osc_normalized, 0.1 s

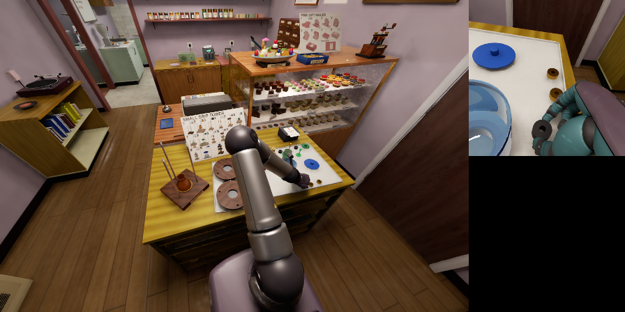R 433 -385 40, 39 -15 -91, -37 -93 0, 12, tips 15 28 124, 15 65 125, 7 44 68, -10 40 61, -21 40 55. Base. Camera 21 128 773, 68 -22 -70, -30 -95 0

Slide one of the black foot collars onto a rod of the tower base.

[-0.015, 0.086, 0.094, -0.006, -0.018, 0.027, 1.00, 0.000, 0.000, 0.000, 0.000, 0.000, 0.000, 0.000, 0.000, -0.009, 0.000, 0.003, -0.009, 0.000, 0.000, 0.000, 0.000, 0.000, 0.000]
